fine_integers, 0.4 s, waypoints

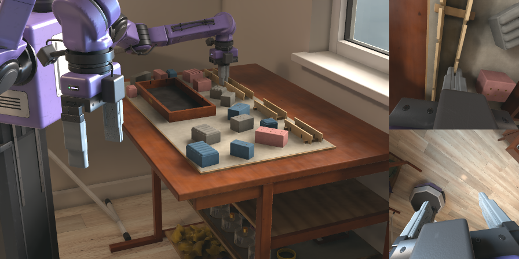R 476 -488 319, 0 0 -100, 0 -100 0, 94. L 243 765 33, 0 0 -100, -71 -71 0, 3. Base. Camera 929 -1200 679, -35 86 -37, 93 38 -1
47629,-48844,31906,31412,1,1,9400,24291,76517,3274,29004,-12038,-8,316,0,0,0

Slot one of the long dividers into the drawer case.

47659,-48857,31891,31413,2,3,9400,22851,72784,8415,29009,-12039,-3,11,-1,0,1
